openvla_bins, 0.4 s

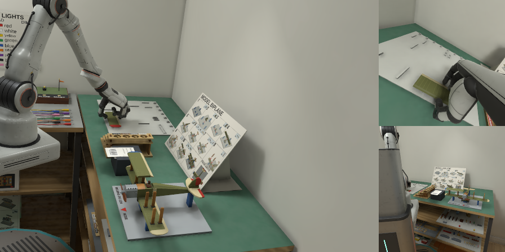R -389 -39 1975, -23 84 50, 93 3 38, 32, tips 22 29 159, 22 104 161, 9 62 106, -14 57 93, -31 56 85. Base. Camera 793, 16 -91 -38

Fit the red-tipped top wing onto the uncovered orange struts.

126 135 131 128 128 128 61 128 128 128 128 128 128 128 128 128 128 128 128 128 128 128 128 128 128
